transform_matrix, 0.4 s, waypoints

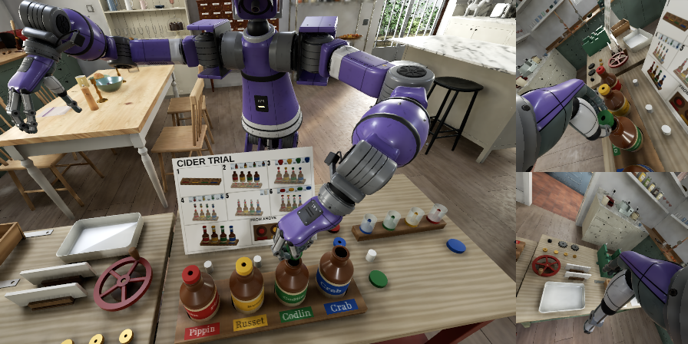R 516 -395 409, 0 0 -100, 100 -6 0, 96, tips 15 -12 123, 21 106 124, 4 106 125, -13 107 122. L 586 237 215, 0 0 -100, -60 80 0, 27, tips 15 -26 124, 24 -68 125, 6 -68 125, -10 -43 56. Base. Camera 871 262 643, -74 -26 -62, -30 95 -4
right matrix: 0.056 0.998 -0.001 0.516 0.998 -0.056 -0.004 -0.395 -0.004 -0.001 -1.000 0.409; gripper: 0.096; thumb: 0.015 -0.012 0.123; index: 0.021 0.106 0.124; middle: 0.004 0.106 0.125; ring: -0.013 0.107 0.122
left matrix: -0.801 -0.599 -0.004 0.586 -0.599 0.801 -0.002 0.237 0.005 0.001 -1.000 0.215; gripper: 0.027; thumb: 0.015 -0.026 0.124; index: 0.024 -0.068 0.125; middle: 0.006 -0.068 0.125; ring: -0.010 -0.043 0.056
base: 0.000 0.000 0.000

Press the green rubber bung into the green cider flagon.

right matrix: 0.056 0.998 -0.001 0.516 0.998 -0.056 -0.003 -0.395 -0.003 -0.001 -1.000 0.409
left matrix: -0.800 -0.600 0.000 0.586 -0.600 0.800 -0.001 0.237 0.001 -0.001 -1.000 0.209; gripper: 0.012; thumb: 0.016 -0.041 0.120; index: 0.023 -0.060 0.123; middle: 0.006 -0.062 0.122
